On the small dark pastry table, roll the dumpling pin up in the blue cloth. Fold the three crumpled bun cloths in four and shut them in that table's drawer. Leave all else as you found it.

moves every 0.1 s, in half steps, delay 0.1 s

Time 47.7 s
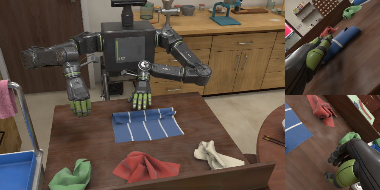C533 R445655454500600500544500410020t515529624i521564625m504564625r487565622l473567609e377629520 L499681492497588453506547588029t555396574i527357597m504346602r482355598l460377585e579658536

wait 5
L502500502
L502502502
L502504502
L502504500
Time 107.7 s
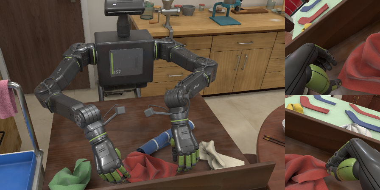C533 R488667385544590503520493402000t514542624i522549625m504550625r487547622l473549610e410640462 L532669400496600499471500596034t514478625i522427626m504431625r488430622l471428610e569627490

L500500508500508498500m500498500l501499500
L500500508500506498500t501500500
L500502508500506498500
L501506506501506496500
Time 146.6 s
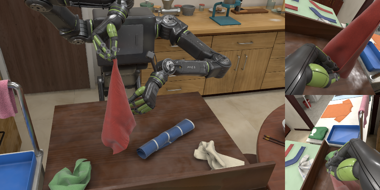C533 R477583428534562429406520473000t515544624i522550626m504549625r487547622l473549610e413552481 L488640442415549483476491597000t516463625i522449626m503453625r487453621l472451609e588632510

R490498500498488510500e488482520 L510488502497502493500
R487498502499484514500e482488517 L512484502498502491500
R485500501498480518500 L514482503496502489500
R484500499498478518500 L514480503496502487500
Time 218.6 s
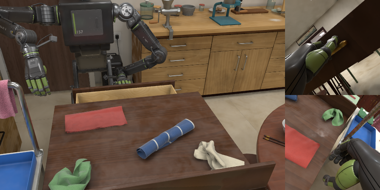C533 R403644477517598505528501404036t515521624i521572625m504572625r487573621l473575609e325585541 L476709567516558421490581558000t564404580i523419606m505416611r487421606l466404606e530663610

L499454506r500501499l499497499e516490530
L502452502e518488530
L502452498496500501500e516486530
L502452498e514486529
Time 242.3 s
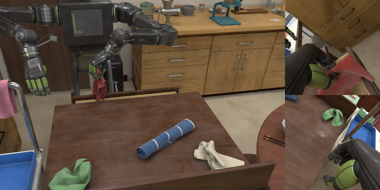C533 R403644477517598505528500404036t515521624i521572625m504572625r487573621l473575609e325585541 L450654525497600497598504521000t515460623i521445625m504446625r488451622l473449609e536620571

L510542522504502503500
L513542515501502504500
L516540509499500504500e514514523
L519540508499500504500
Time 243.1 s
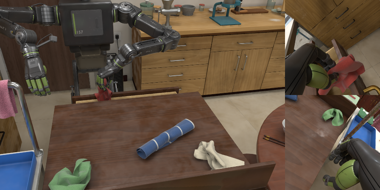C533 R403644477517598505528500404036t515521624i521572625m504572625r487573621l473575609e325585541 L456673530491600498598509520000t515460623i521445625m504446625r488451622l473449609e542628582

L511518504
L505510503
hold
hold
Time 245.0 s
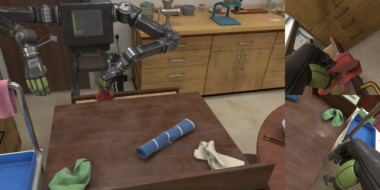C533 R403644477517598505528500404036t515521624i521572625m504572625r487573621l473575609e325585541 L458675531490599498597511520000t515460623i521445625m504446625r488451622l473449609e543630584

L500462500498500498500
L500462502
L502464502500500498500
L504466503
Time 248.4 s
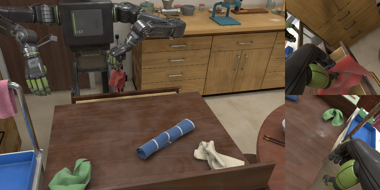C533 R404644478517598505528501404036t515521624i521572625m504572625r487573621l473575609e325585541 L472645533495600499598505520000t515460623i521445625m504446625r488451622l473449609e549615588

R525508540505498503500
R529512547505498503500
R532514551506496501500
R532518553506496501500
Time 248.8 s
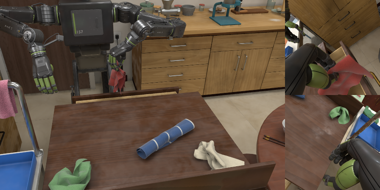C533 R409646485515598509530504405036t515521624i521572625m504572625r487573621l473575609e327584540 L472645533495600499598505520000t515460623i521445625m504446625r488451622l473449609e549615588

R531520551505496503500
R531522551507496504500e525494487
R531522551508496502500
R529524549506496501500
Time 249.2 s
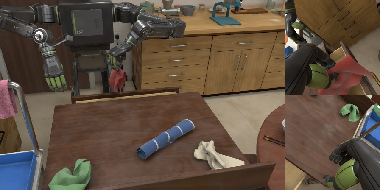C533 R416651496513598514532509406036t515521624i521572625m504572625r487573621l473575609e330584537 L472645533495600499598505520000t515460623i521445625m504446625r488451622l473449609e549615588

R527526548505496503500
R527526548505498503500
R527526548506498501500
R525528548506496501500
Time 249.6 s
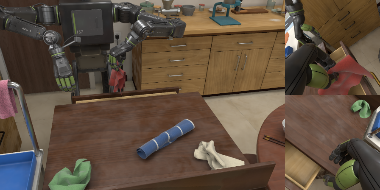C533 R422656507511598519534514407036t515521624i521572625m504572625r487573621l473575609e335585534 L473645533495600499598505520000t515460623i521445625m504446625r488451622l473449609e549615588

R523528546
R523530546e527508485
R523534546
R522538545
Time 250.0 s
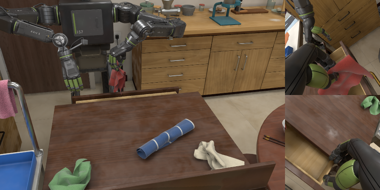C533 R428663517510597522536517408036t515521624i521572625m504572625r487573621l473575609e341587531 L473645533495600499598505520000t515460623i521445625m504446625r488451622l473449609e549615588

R520540543
R517538538
R516534534
R511526527
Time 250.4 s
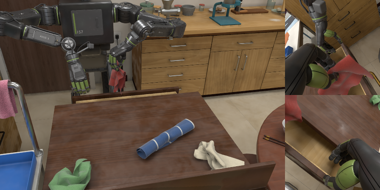C533 R432672525510597522536517408036t515521624i521572625m504572625r487573621l473575609e347592528 L473645533495600499598505520000t515460623i521445625m504446625r488451622l473449609e549615588

R508518520
R504508511
hold
R498498502
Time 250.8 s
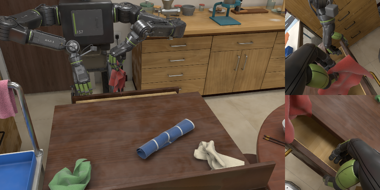C533 R434676530510597522535517408036t515521624i521572625m504572625r487573621l473575609e351596526 L473645533495600499598505520000t515460623i521445625m504446625r488451622l473449609e549615588

hold
hold
hold
R498498502
R496500499
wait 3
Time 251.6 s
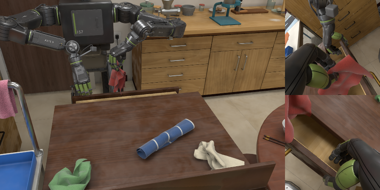C533 R434677529510597522536517408036t515521624i521572625m504572625r487573621l473575609e351597526 L473645533495600499598505520000t515460623i521445625m504446625r488451622l473449609e549615588

R498500500t500496500i500504500m500504500r500504500l500504500
R500504498e504496499
R501506496
R501506494
R501508496
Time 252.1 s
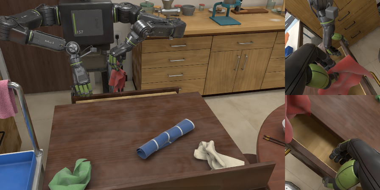C533 R434678528510597522536517408044t515517624i521576625m503576625r487577621l473579609e351596526 L473645533495600499598505520000t515460623i521445625m504446625r488451622l473449609e549615588

R500510498
R498510498502500498500
R498510500
R498510500
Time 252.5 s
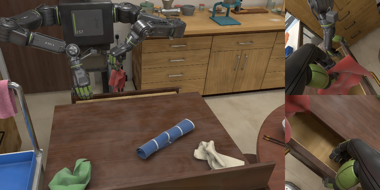C533 R434680528510597523536518408044t515517624i521576625m503576625r487577621l473579609e351598526 L473645533495600499598505520000t515460623i521445625m504446625r488451622l473449609e549615588

R500508502
R500508502
R500510502
R498510502
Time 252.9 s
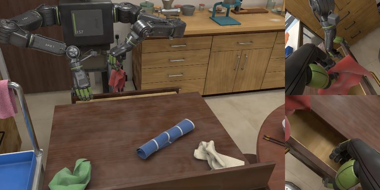C533 R435682528510597523536518408044t515517624i521576625m503576625r487577621l473579609e352600526 L473645533495600499598505520000t515460623i521445625m504446625r488451622l473449609e549615588

R498510502
R498510502
R500510502
R500510502
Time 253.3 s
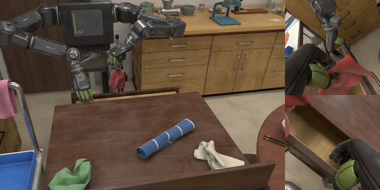C533 R434685528510597523536518408044t515517624i521576625m503576625r487577621l473579609e352602526 L473645533495600499598505520000t515460623i521445625m504446625r488451622l473449609e549615588

R498510502
R498510500
R498510500
R500506502
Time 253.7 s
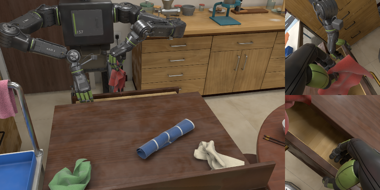C533 R434688527510597523536518408044t515517624i521576625m503576625r487577621l473579609e352604525 L473645533495600499598505520000t515460623i521445625m504446625r488451622l473449609e549615588

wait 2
R498498502
hold
R497500504
R498498508
R497498514e504496499
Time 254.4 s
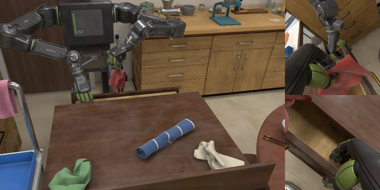C533 R434688528510597523536518408044t515517624i521576625m503576625r487577621l473579609e352605525 L473645533495600499598505520000t515460623i521445625m504446625r488451622l473449609e549615588

R496498518
R494498519
R493498523
R492498529500500500500
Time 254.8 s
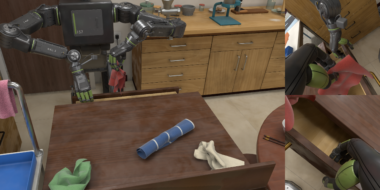C533 R434688531510597523536518408045t515517624i521579625m503577625r487577621l473579609e352605525 L473645533495600499598505520000t515460623i521445625m504446625r488451622l473449609e549615588

R493500533i500494500m501497499
R493500535i500492500
R493500535i500491500m501495499
R493502535i500490499m501494499
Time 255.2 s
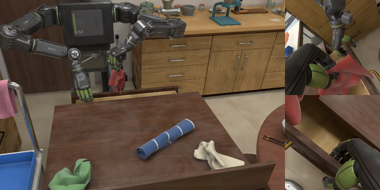C533 R433688535510597522535517408049t515517624i521582626m504580626r487577621l473579609e352606525 L473645532495600499598505520000t515460623i521445625m504446625r488451622l473449609e549615588

R493502535i500489499m500494499e506506499
R493500535i500489499m500494499e508506500
R493500535500498500500i500489499m500494499e508508500
R493500533i500489499m500494499e508508500
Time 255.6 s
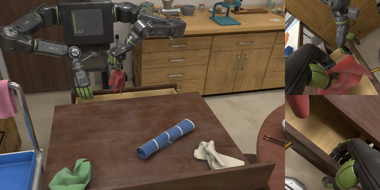C533 R432688540510597522535517408047t515517624i521580626m504578625r487577621l473579609e353607525 L473645532495600499598505520000t515460623i521445625m504446625r488451622l473449609e549615588

R493500535i500489499
R493500533i500489499
R492500531
R493500527i500490498
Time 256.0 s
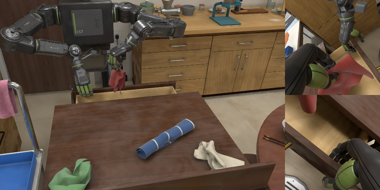C533 R431688546510597521535516408044t515517624i521577626m504575625r487577621l473579609e354609525 L473645533495600499598505520000t515460623i521445625m504446625r488451622l473449609e549615588

R493500523
R496500520m500497499
Ri499490498m500498499
R496500509
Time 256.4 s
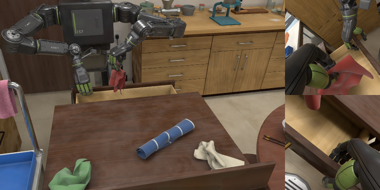C533 R430689549510597521535516408043t515517624i522576625m504574625r487577621l473579609e355611525 L473645533495600499598505520000t515460623i521445625m504446625r488451622l473449609e549615588

Rm500499500
Ri500491499
R497494505m501500500
R496488501504498503500
R494476499504496503500
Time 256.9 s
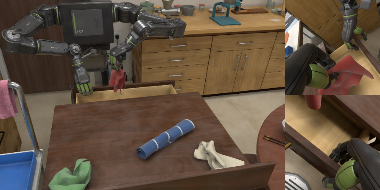C533 R430688549510597521536516408043t515517624i521576625m504575625r487577621l473579609e355611525 L473645533495600499598505520000t515460623i521445625m504446625r488451622l473449609e549615588

R494464499502494500500m499501500e486460499
R492454498500492500500i500499500
R492448498500492500500i500504500
R489450494500492500500i500507501m500501500
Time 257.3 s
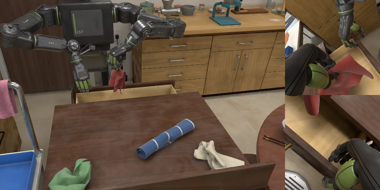C533 R429682549508597523539518410040t515517624i521568624m504575625r487577621l473579609e352603525 L473645533495600499598505520000t515460623i521445625m504446625r488451622l473449609e549615588

R486460489498492498500i500506500
R480466480496492497500i500504500
R473470472495492497500i500502500e451468523
R471472463495492497500
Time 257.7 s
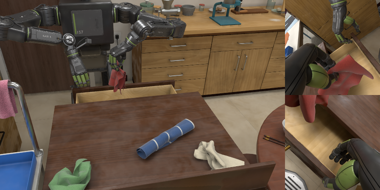C533 R426673546508597522544516412044t515517624i521575625m504576625r487577621l473579609e345596528 L473645533495600499598505520000t515460623i521445625m504446625r488451622l473449609e549615588

R467476459495494497500
R466478456494494499500
R466478456494492499500
R468476457496494497500
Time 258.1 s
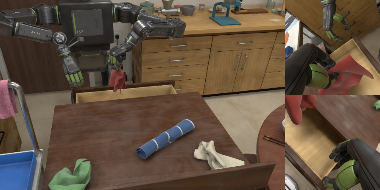C533 R420668537509598519549512414044t515517624i521576625m504576625r487577621l473579609e332591535 L473645533495600499598505520000t515460623i521445625m504446625r488451622l473449609e549615588

R469476459496500497500
R471478462496504497500
R473480460495504497500
R473480460494504499500e475490523
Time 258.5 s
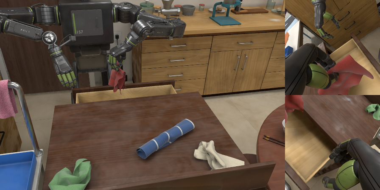C533 R413663528511598516551508414044t515517624i521576625m504576625r487577621l473579609e323589542 L472645533495600499598505520000t515460623i521445625m504446625r488451622l473449609e549615588

R473480460496506499500e480490520
R473478460496506497500e479494522
R473480460496504497500
R475482462496504499500
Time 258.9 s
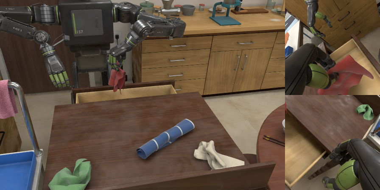C533 R408659518513598512548505412044t515517624i521576625m504576625r487577621l473579609e317587547 L472645533495600499598505520000t515460623i521445625m504446625r488451622l473449609e549615588

R477484463496504499500
R482486470496504499500
R486490479
R493492486498502500500
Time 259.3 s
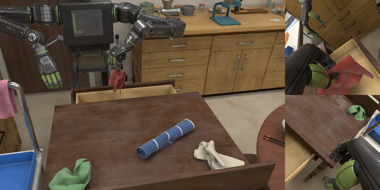C533 R403656510514599510545502411044t515517624i521576625m504576625r487577621l473579609e314587550 L472645533495600499598505520000t515460623i521445625m504446625r488451622l473449609e549615588

R497496495
hold
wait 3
R502498502
hold
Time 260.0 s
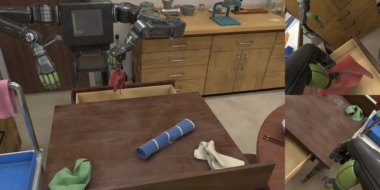C533 R402655508515599509544501410044t515517624i521576625m504576625r487577621l473579609e314587550 L472645533495600499598505520000t515460623i521445625m504446625r488451622l473449609e549615588

hold
hold
L496504501
L492512500
L488520500
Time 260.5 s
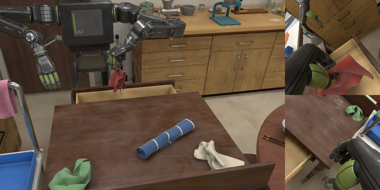C533 R402655508515599509544501410044t515517624i521576625m504576625r487577621l473579609e314587550 L472646532495600499598505520000t515460623i521445625m504446625r488451622l473449609e549615588

L486526497500500502500
L484530497
L484532497500500502500
L486532497498500502500
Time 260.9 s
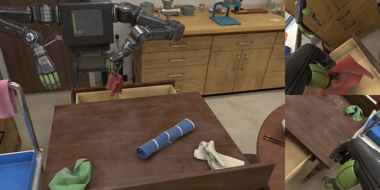C533 R402655508515599509544501410044t515517624i521576625m504576625r487577621l473579609e314587550 L469652532494600499598506520000t515460623i521445625m504446625r488451622l473449609e547618587

L488534500e498508500
L490532500500500502500
L492530498500500502500
L496530499500500502500
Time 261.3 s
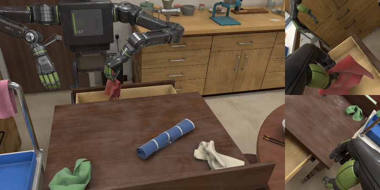C533 R402655508515599509544501410044t515517624i521576625m504576625r487577621l473579609e314587550 L466659531493600499598508520000t515460623i521445625m504446625r488451622l473449609e546620586

L496530499
L498530502500500502500
L498528502
L500526502498500502500
